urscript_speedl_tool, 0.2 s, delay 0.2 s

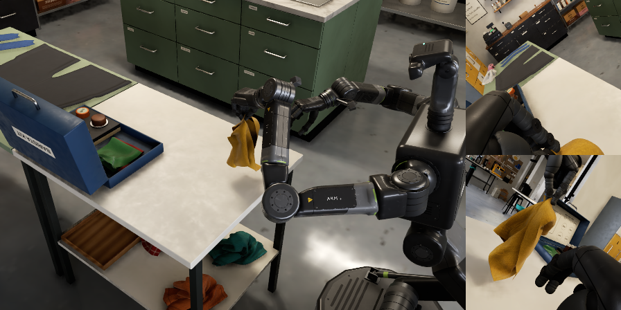R 245 917 1342, -47 84 -28, -82 -53 -23, 45, tips 15 17 124, 24 77 125, 6 77 125, -10 40 66, -21 39 59. L 64 798 1237, -11 96 24, 67 25 -69, 0, tips 15 -41 125, 24 -48 125, 2 -47 125, -10 -43 56, -22 -42 51. Base. Camera 1044, 2 61 79, 100 -3 0

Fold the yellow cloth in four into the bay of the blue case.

speedl(in_tool([0.000, 0.000, 0.000, 0.00, 0.00, 0.00]), a=5) # right
rq_move(136) # right
set_thumb([0.000, 0.000, 0.000]) # right
set_index([0.000, 0.000, 0.000]) # right
set_middle([0.000, 0.000, 0.000]) # right
set_ring([0.000, 0.000, 0.000]) # right
set_little([0.000, 0.000, 0.000]) # right
speedl(in_tool([0.000, 0.000, 0.000, 0.00, 0.00, 0.00]), a=5) # left
rq_move(255) # left
set_thumb([0.000, 0.000, 0.000]) # left
set_index([0.000, 0.000, 0.000]) # left
set_middle([0.000, 0.000, 0.000]) # left
set_ring([0.000, 0.000, 0.000]) # left
set_little([0.000, 0.000, 0.000]) # left
set_base([0.000, 0.000, 0.00])
